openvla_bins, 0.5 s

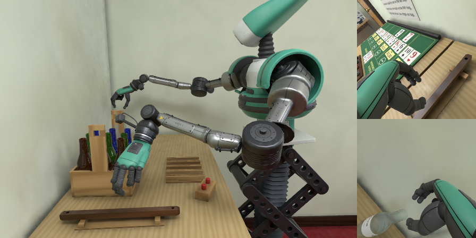R -351 -77 1398, -28 88 37, -94 -17 -31, 42, tips 15 18 124, 24 75 125, 6 75 125, -10 40 66, -22 39 59. L -156 195 678, -14 96 24, 31 -19 93, 34, tips 15 -23 124, 24 -71 125, 6 -71 125, -10 -40 66, -22 -39 59. Base. Camera 1238, -1 -98 -21

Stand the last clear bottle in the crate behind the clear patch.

128 127 128 128 128 128 111 128 128 128 128 128 128 128 128 128 128 128 128 128 128 128 138 152 141 134 61 134 90 128 128 128 128 128 128 128 128 128 128 128 128 128 128 128 128 128 128
